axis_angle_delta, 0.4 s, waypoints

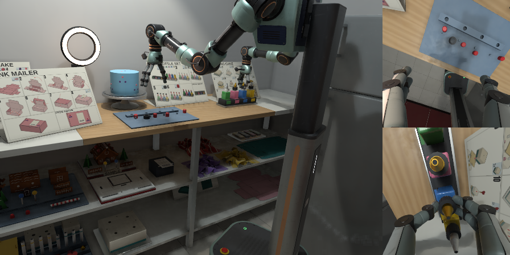R 480 -572 128, 2 -2 -100, 88 -48 3, 22, tips 0 -20 145, 12 19 146, -12 20 146. L 589 196 220, 0 0 -100, 0 -100 0, 126, tips 0 75 145, 12 -74 147, -12 -74 147. Base. Camera -376 1215 466, 55 -77 -32, -80 -60 6

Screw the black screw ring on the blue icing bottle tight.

right position: 0.1 0.0 0.0; rotation: 0.00 0.00 -1.00 55.0; gripper: 0.8; thumb: 0.0 2.7 -1.3; index: 0.0 -2.1 -0.8; middle: 0.0 -2.1 -0.9
left position: 0.0 0.0 0.0
base: 0.0 0.0 0.0
